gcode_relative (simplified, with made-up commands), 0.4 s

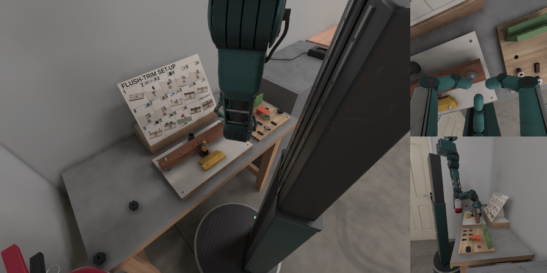R 178 -341 101, 0 0 -100, -98 -18 0, 28, tips 0 -22 136, 19 11 136, -20 11 136. Base. Camera 17 343 709, 27 -63 -72, -94 -35 -5

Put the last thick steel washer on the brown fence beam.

G91 G1 X-51.4 Y-25.4 Z-8.5 A-0.1 B-0.3 C-15.1 S28.0
